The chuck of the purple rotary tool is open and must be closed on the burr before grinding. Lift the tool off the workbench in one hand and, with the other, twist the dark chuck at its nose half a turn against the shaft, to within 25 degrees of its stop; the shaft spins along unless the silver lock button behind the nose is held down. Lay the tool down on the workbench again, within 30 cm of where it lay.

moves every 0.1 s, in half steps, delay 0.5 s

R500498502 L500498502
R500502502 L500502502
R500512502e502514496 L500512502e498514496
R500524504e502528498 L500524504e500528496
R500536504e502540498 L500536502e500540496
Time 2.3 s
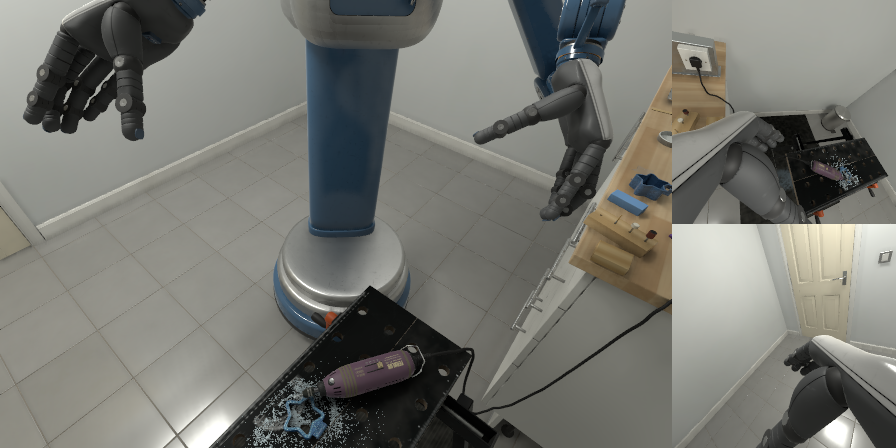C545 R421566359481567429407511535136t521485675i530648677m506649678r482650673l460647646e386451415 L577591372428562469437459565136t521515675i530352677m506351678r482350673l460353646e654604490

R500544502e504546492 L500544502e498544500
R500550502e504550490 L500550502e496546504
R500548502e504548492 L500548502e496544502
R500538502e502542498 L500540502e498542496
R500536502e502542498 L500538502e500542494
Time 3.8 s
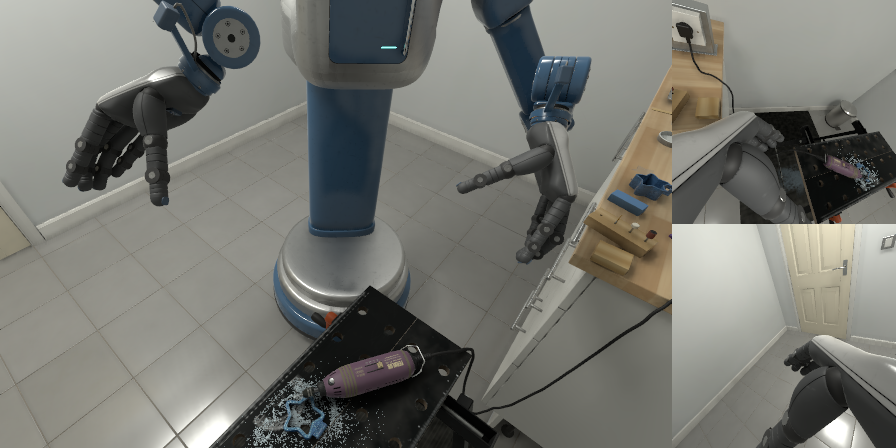C545 R421595359481567429407511535136t521485675i530648677m506649678r482650673l460647646e386479414 L577620372428562469437459565136t521515675i530352677m506351678r482350673l460353646e653632491

R500518504e498528506 L500518502e502532486
hold
hold
hold
hold
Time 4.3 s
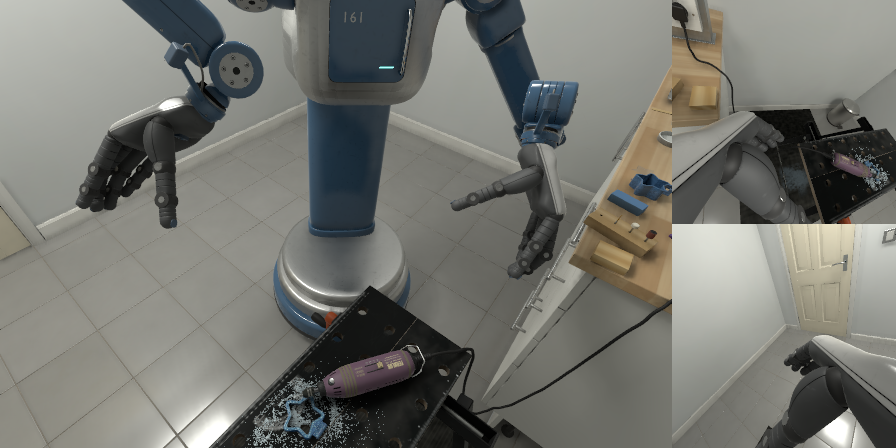C545 R421605359481567429407511535136t521485675i530648677m506649678r482650673l460647646e386489414 L577630372428562469437459565136t521515675i530352677m506351678r482350673l460353646e653642490

hold
L500500502
Ri498500500m500486500r500495501
Ri495500500m500451489r500467498l501482507
Ri493500499m502423457r502419471l506440504
Ri494500499m503433436r503417436l510413472
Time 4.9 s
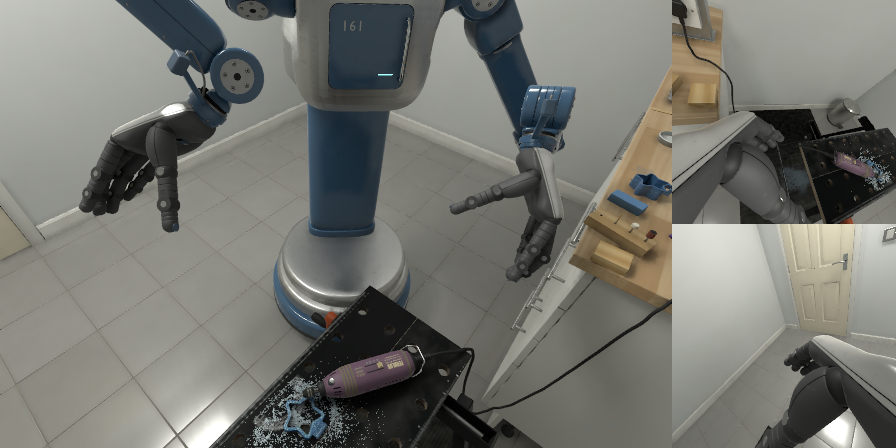C545 R421606359481567429407511535136t521485675i530648677m506649678r482650673l460647646e386491415 L577631372428562469437459565136t521515675i530352677m506351678r482350673l460353646e654644489

Rm504466448r503449428l508433436
Rr501487452l503471440
Rm500497490r501500482l501498470
Rm500499493r500501495l501500494
Rm500500495l501500497
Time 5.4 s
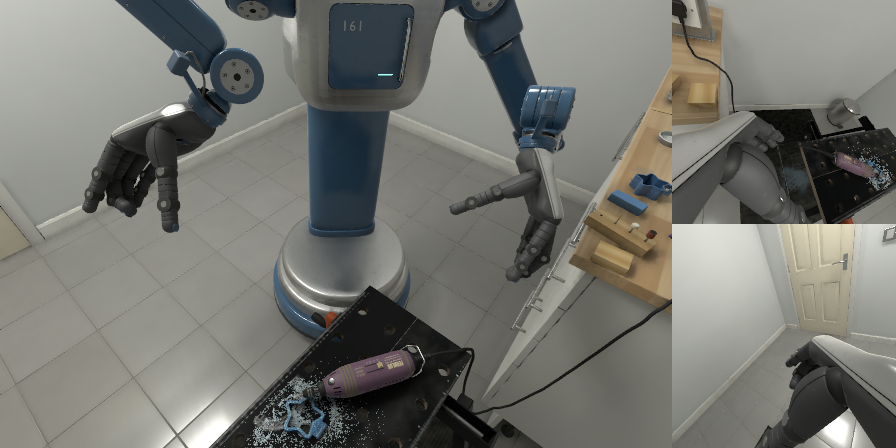C545 R421606359481567429407511535104t521485675i523648676m507571636r484569643l466584648e386491415 L577631372428562469437459565136t521515675i530352677m506351678r482350673l460353646e654644490

Rt500503501i500489502l500501496 L494500494498502496500t500497501i500503501m500503500r500504500l500502501
Rt500507501i500486502l500501496 L482502476498504490500t500494501i500507501m500507500r500507500l500505503
Rt500510501i500485501 L468504456496506484500t500490501i500510501m500510500r500510500l500507504
Rt500510500i500489500 L457504440494508478500t500490500i500510500m500511500r500510500l500506503
Rt500510500i500490500 L449504434494510474500t500490500i500509500m500511500r500510500l501507503
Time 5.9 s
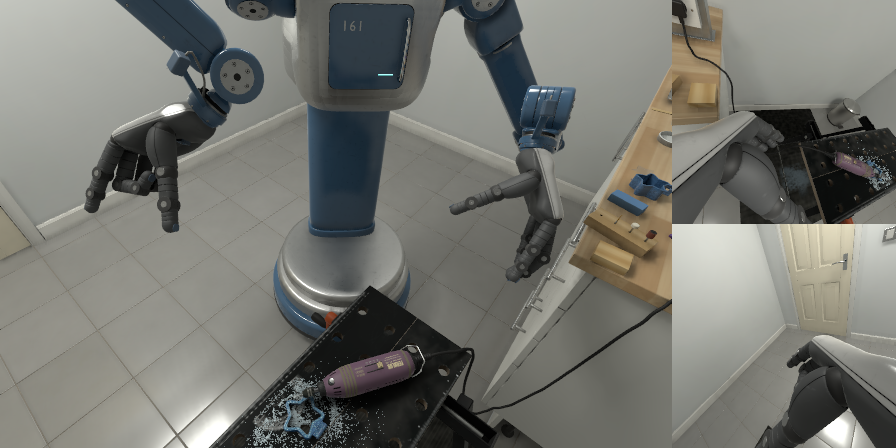C545 R421606359481567429407511535099t521484675i522648676m509561606r486557594l470554589e386491415 L577631372428562469437459565136t521515675i530352677m506351678r482350673l460353646e653644490

Rt500510500i500490500 L443502431494510472500t500490500i500509500m500511500r500510500l500506503
Rt500510500i500489500 L443502435492510472500t500489500i500510500m500510500r500511500l500506502
Rt500511500i500489500 L441502437492510472500t500489500i500511500m500510500r500511500l500506502
Rt500511500i500489500 L441502439492510472500t500489500i500511500m500511500r500511500l500509502
Rt500511500i500489500 L439502441492510474500t500489500i500511500m500511500r500511500l500510501e453484412
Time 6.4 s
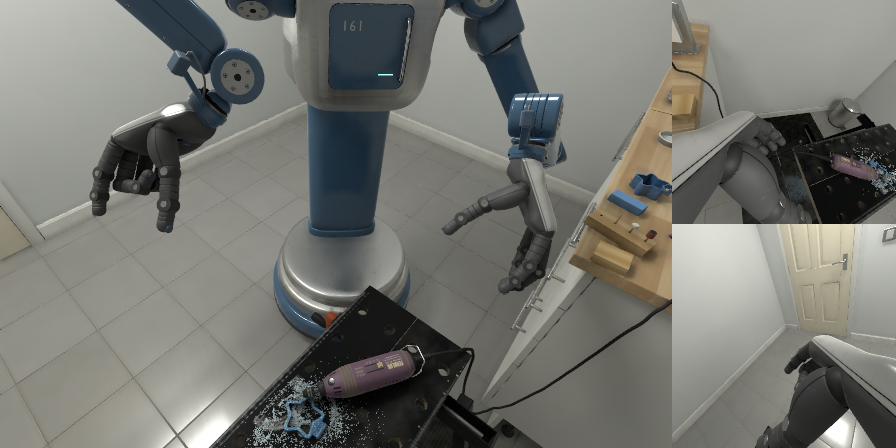C545 R421606359480567429407510536076t522498676i522627678m509562606r486557594l469555585e386491415 L568633360437572471435471571115t522502676i530366678m506365678r482364673l461364652e648645470

Rt500511500i500489500 L438502443492510474500t500489500i500510500m500511500r500511500l500510500e455482418
Rt500511500i500490500 L440502447492510474500t500491500i500505500m500505500r500505500l500510500e451480424
Rt500510500i500496500 L440502451492510472500t500497500i500505500m500505500r500505500l500505500e449480430
Rt500510500i500497500 L440502455492510472500t500498500l500503500e449478434
R502498502t500501500i500498500 L438502459492510474500m500501500l500501500e451478440
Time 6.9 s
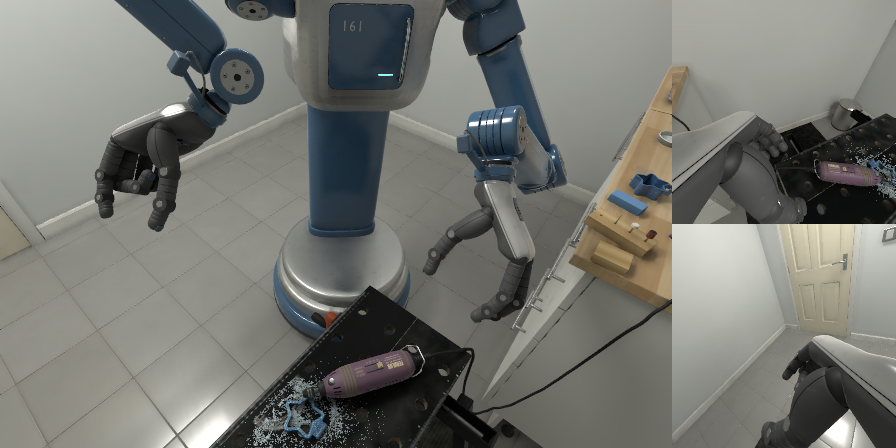C545 R421606359480567429407511536047t522516676i522608678m509562606r486557594l469555585e386491415 L552635341456585472438494578078t522484677i530384678m506384678r482383673l461379655e636642445

Rt500508499i500488498m500500497r500500497l501501498 L440504461492510474500t500490499i500506499m500503499e450478446
Rt500501500i499499500m500500499r500500499l501500500 L440506465492510474500t500499500i500501500m500501500e450478450
Rt500501500m500500501 L442506469492510474500i500499500e452478454
Rt500508499i500495499m500500499r500500499l500500499 L444508476492510474500e454478458
Rt500501500i500502500m500500501r500500501l500500501 L446510480492510474500
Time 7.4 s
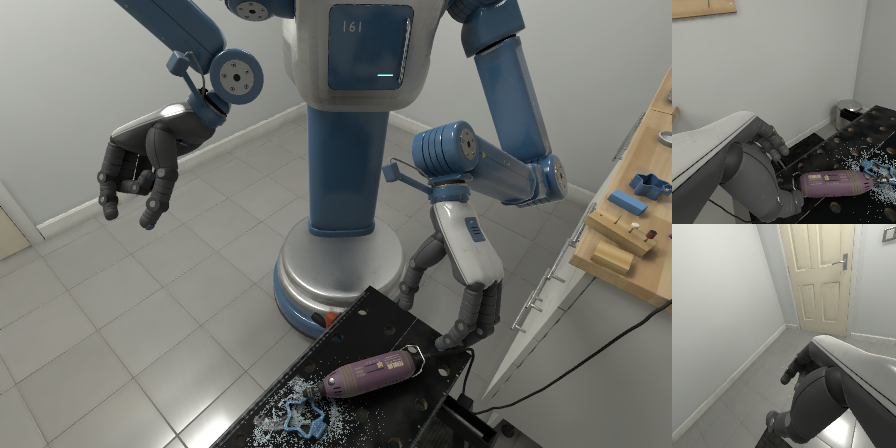C545 R421606359480567429407511536031t522529677i522601678m509562606r486557594l469555585e386491415 L538636329475592470445512583066t522477677i530391678m506390678r482390673l461387655e623636426

Rt500502500i500499500l500500501 L448512486492512474500
Rt500497501i500505501 L450514490492512474500
L454516494494510476500
L460516498494508480500
Ri499501500 L468516504496506488500e474492488
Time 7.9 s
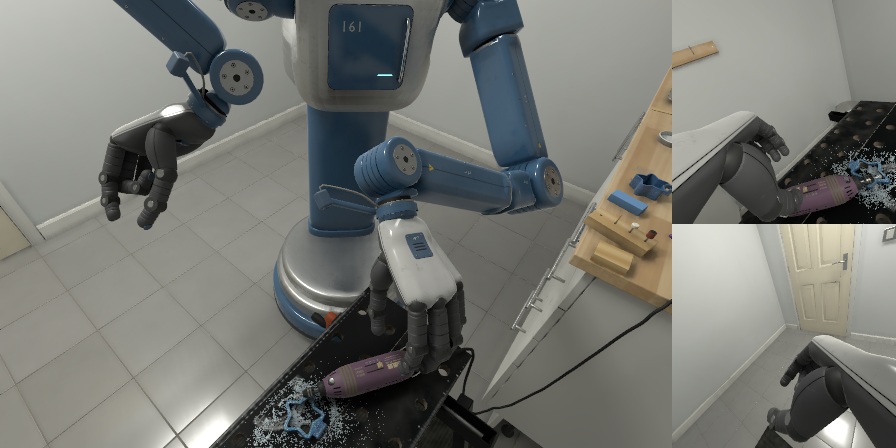C545 R421606359480567429407511536021t522535676i522595677m509561604r486557593l470556584e386491415 L524639321496594466458529586063t521476677i530391678m506391678r482390673l461387655e610630414

L472514506
L482508504
L492504504500500500500
hold
hold
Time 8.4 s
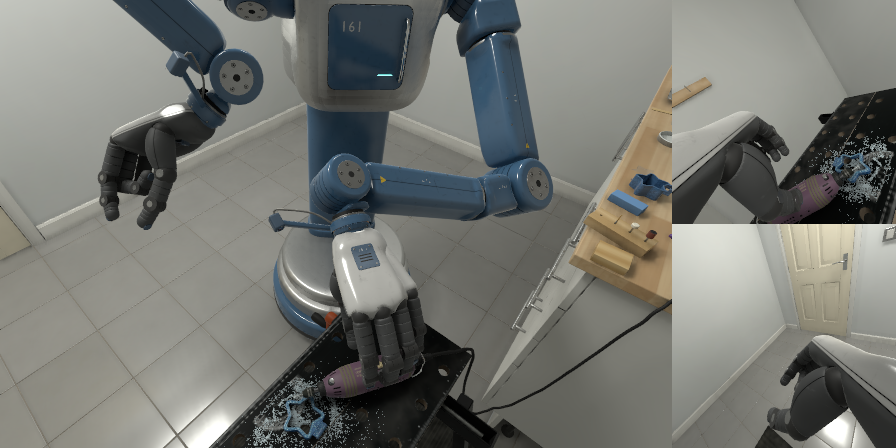C545 R421606359481567429407511535027t521532677i522599678m509562606r486557594l469555585e386491415 L513643319512591461472540587064t521476677i530391678m506391678r482390673l461387655e601627408

hold
hold
hold
R504494504 L504496504
hold
hold
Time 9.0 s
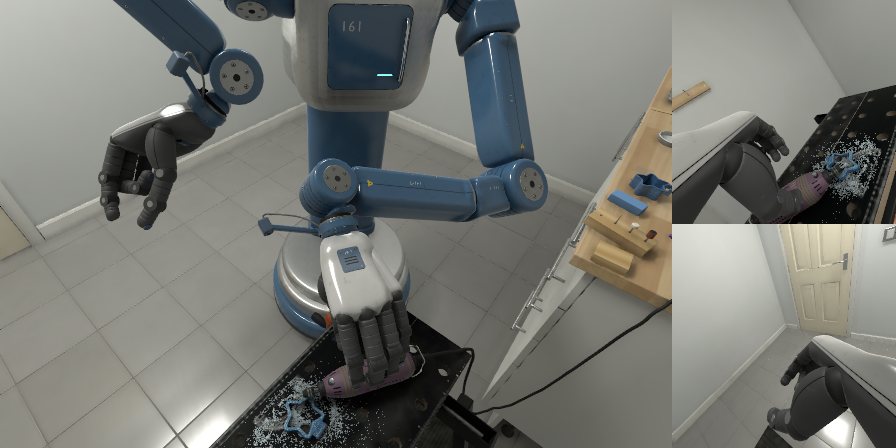C545 R421606359481567429407511535027t521532677i521600678m509562606r486557594l469555585e386491415 L510645319513591461473541587064t521476677i530391678m506391678r482390673l461387655e598627408

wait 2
L500508504
L500522508
L502534506
L502538502
L504542500e504510510
L504540498
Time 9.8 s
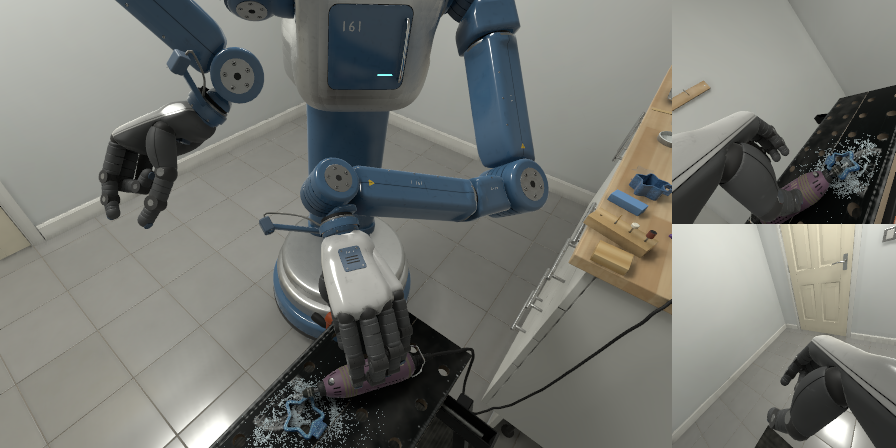C545 R421606359481567429407511535027t522532677i521600678m509562606r486557594l469555585e386490415 L511644319512591461473541587064t521476677i530391678m506391678r482390673l461387655e599627408

L504534498
L504528498500502502500
hold
L502498502
L502498502t500498500i500504500m500503500r500503500l500504500
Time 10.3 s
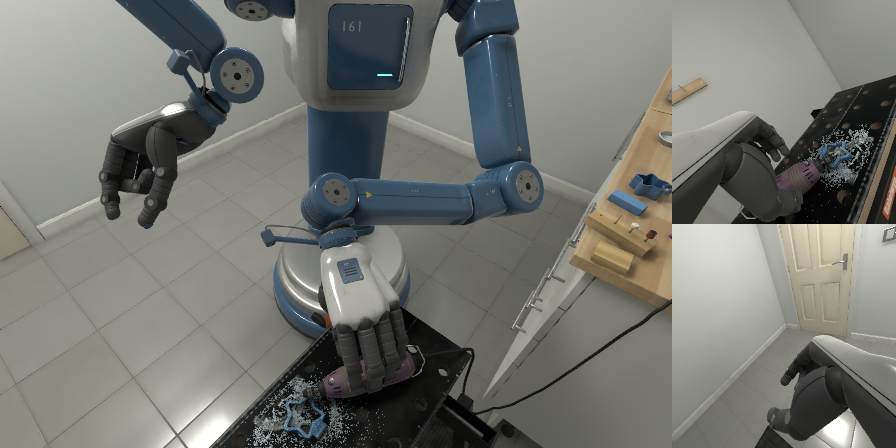C545 R421606359481567429407511535027t522532677i521600678m509562606r486557594l469555585e386490415 L511655319513591461473541587064t521476677i530391678m506391678r482390673l461387655e599631412

Lt500494500i500507500m500507500r500507500l500507500
Lt500491500i500510500m500510500r500510500l500510500
Lt500491500i500505500m500505500r500505500l500505500
Lt500497500i500505500m500501500r500505500l500505500
Lt500502500i500501500m500501500r500504500l500504500
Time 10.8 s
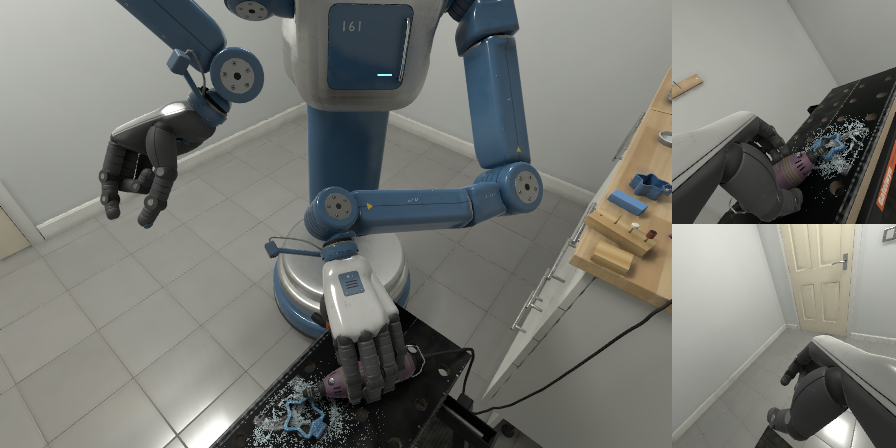C545 R421606359481567429407511535027t522532677i521600678m509562606r486557594l469555585e386491415 L511659319511592461473540588063t522475676i530391678m506391678r482390673l461387655e600632413

Lt500493498i500506499m500504499r500506500l500506500
Lt501481495i500510497m500506498r500502499
Lt502473494i500514497m500507498r500503499l500502500
Lt502475494r500504499
L502496500504500502500t502475494i499514497m500508498r500503499l500501500
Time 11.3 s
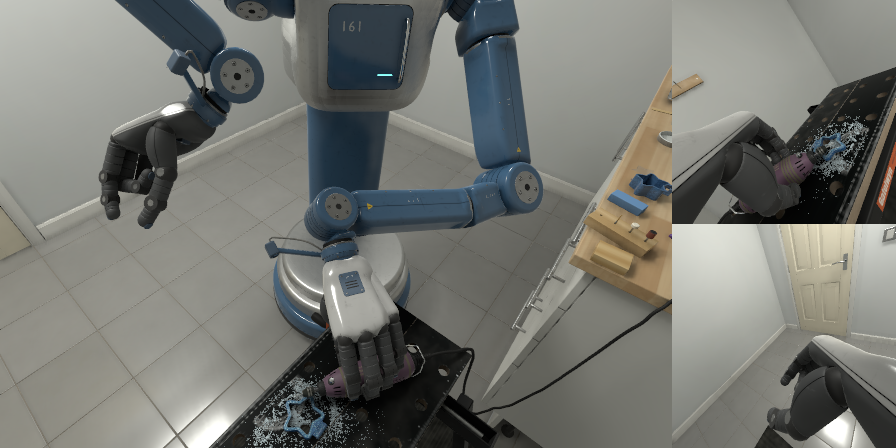C545 R421606359481567429407511535027t522532677i521600678m509562606r486557594l469555585e386490415 L511659319512591461473540587047t522467677i530400678m506398678r482400673l461398655e600632413

L502494498514500504500t501476494
L504494494526500508500t501478495i499513497m500507498
L504492492532500510500t501480495i500512497r500502500e486482480
L504492490534500510500t500482496i500511498m500506499
L504494490536500510500t500483496i500510498
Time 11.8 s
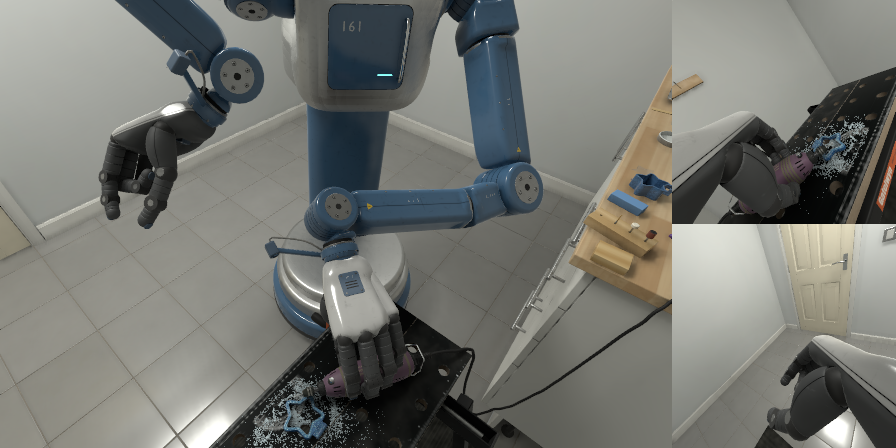C545 R421606359481567429407511535027t522532677i521600678m509562606r486557594l469555585e386490415 L511659319512592461473540588043t522465676i530402678m506400678r482401673l461402655e600632413

L504494492536500512500t500484497m500505499
L504494492536500512500t500486497i500509498
L504496492536500510500
L506496492534498510500t501487497i500508498
L506498492534498510500e478466472
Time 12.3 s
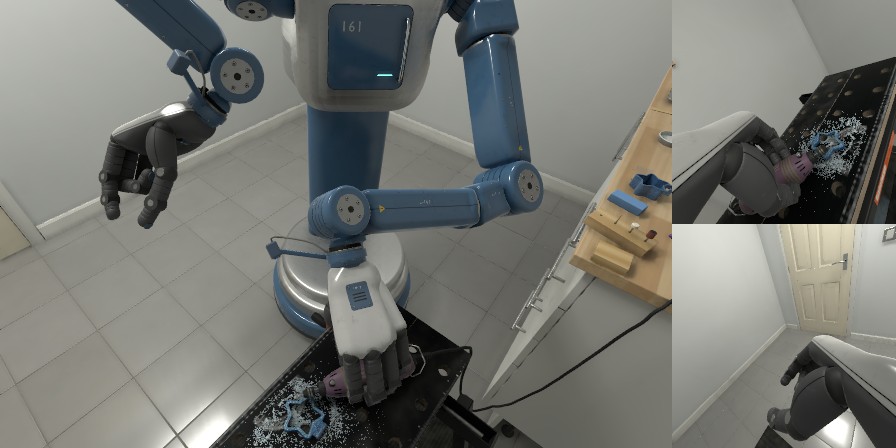C545 R421606359481567429407511535027t522532677i521600678m509562606r486557594l469555585e386491415 L511659317504599486471515595043t522465676i530402678m505401678r482401673l461403655e596628409

L504498492534500512500t501488498m501505499e486452464
L504498492532500510500t501487498e492446462
L504498494526498508500t501486497e496450466
L504496496516498506500t500493498i500504499m500502499r500501500
Lt500500499i500499500m499500500r500499500
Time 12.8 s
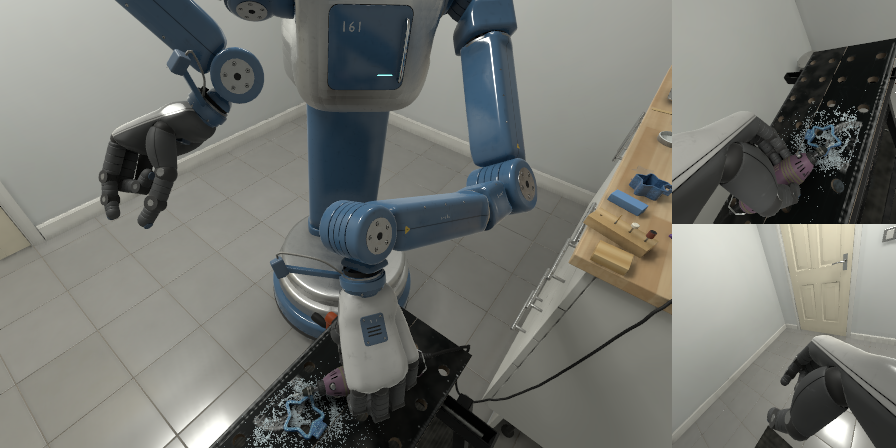C545 R421606359481567429407511535027t522532677i521600678m509562606r486557594l469555585e386491415 L512659316494598519471480594043t521466676i530402678m505401678r482401673l461403655e590622403

Lt500501500m499499500l500499500
L502494502500500500500i500499500m500499500r500499500
Lt500501500i500499500m500498500r500498500l500498500
Lt500501500i500498500l500498500
Lt500505500i500495500m500495500r500495500l500494500
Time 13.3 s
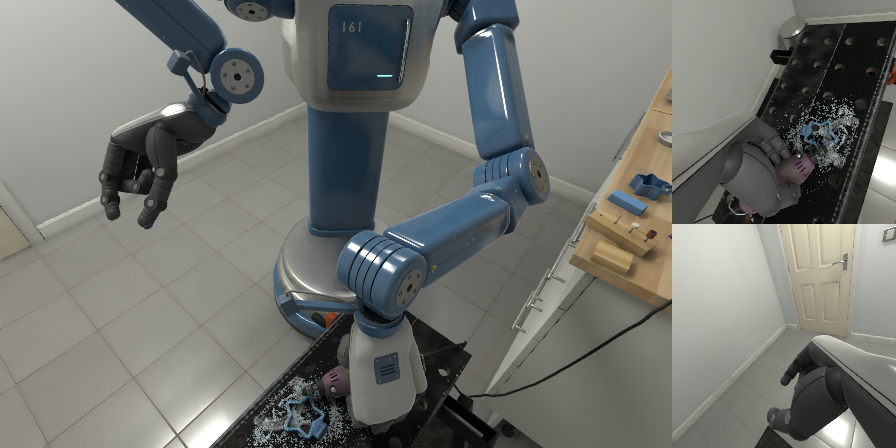C545 R421606359481568429407511535027t522532677i521600678m509562606r486557594l469555585e386491415 L512659316487590542474456586044t522467676i530402678m506401678r482401673l461403655e590613397

Lt500507500i500492500m500493500r500492500l500489500
L502498504l500488500
hold
hold
hold
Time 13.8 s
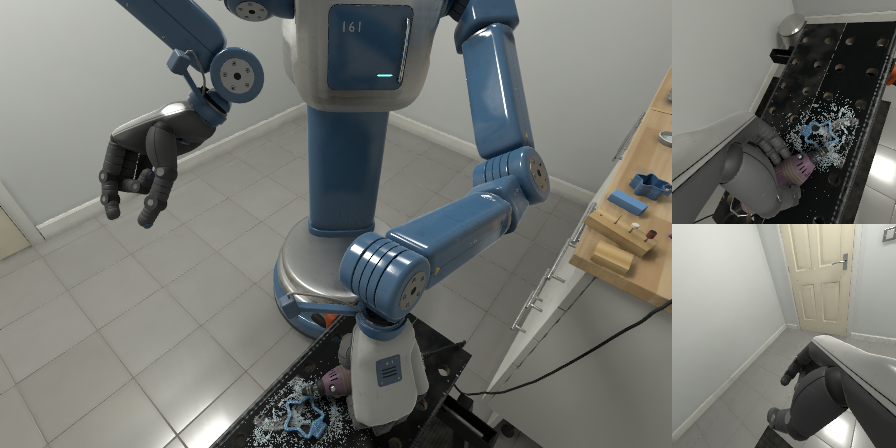C545 R421606359481568429407511535027t522532677i521600678m509562606r486557594l469555585e386491415 L512658315487590542474456586050t522469676i530399678m505398678r482398673l461400655e589613397

L500496502494500500500e508490494
L500494506486500498500e526486494
L500494510478500494500e532490498
L496492512472498494500e528504506
L492492514470498494500
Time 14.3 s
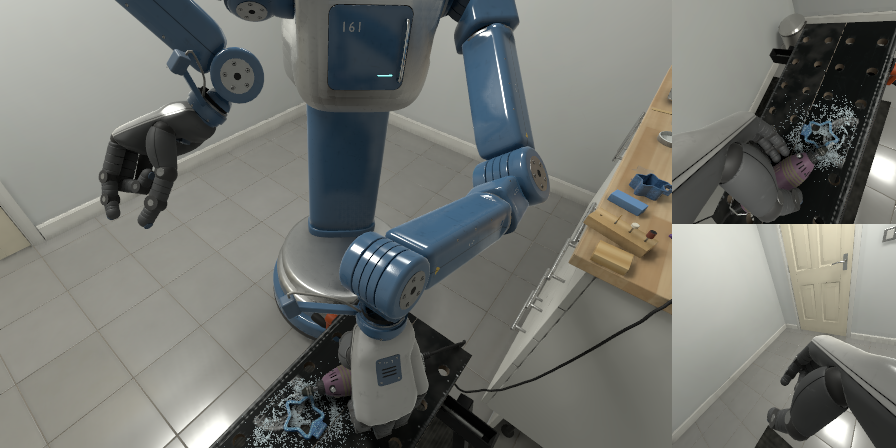C545 R421606359481567429407511535027t522532677i521600678m509562606r486557594l469555585e386491415 L512659316487590542474456586062t521475676i530392678m505392678r482391673l461388655e589613397

L490492512468500494500
L488496512468500492500
L488498510468500492500
L488498510468500494500
L488500510466500494500
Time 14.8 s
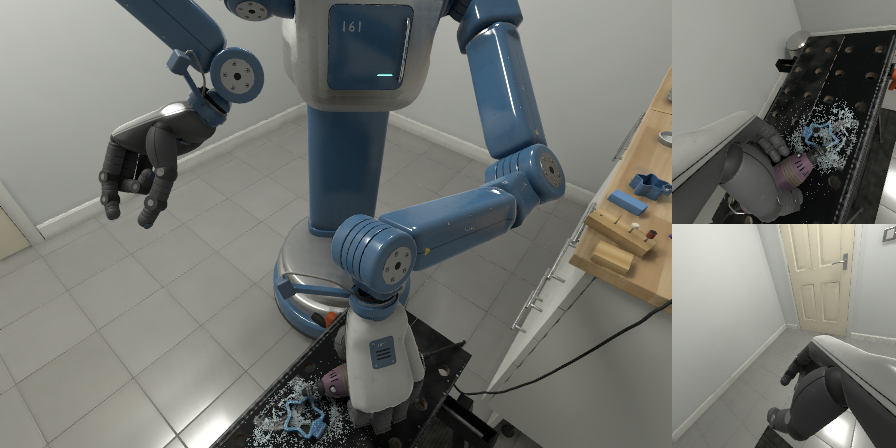C545 R421606359481568429407511535027t522532677i521600678m509562606r486557594l469555585e386491415 L511658317491597522471476593062t521475676i530392678m505392678r482391673l461388655e598613398

L490502512466500494500e506512510
L492504512468500492500e504510508
L494504508468500492500e504512508
L494508510468502494500e502516512
L498508508470502494500e504514512
